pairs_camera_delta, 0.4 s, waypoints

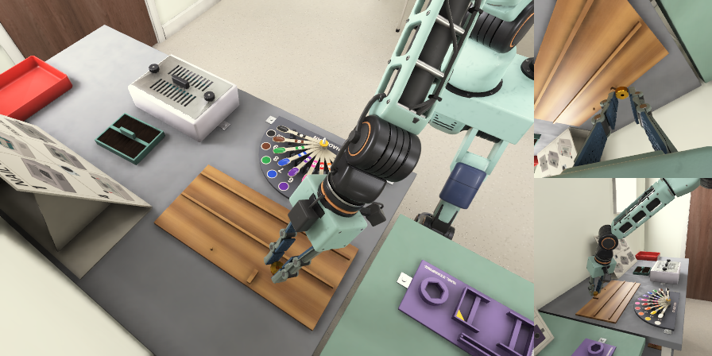R 21 147 615, -43 65 63, 37 76 -53, 23. Base. Camera 667, -3 -57 -82

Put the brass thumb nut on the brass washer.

position x=+49 y=-138 z=+40 rotation rx=+0.8 ry=+16.2 rz=+23.0 grip=-23 | base forward=+0 left=+0 turn_left=+0.0
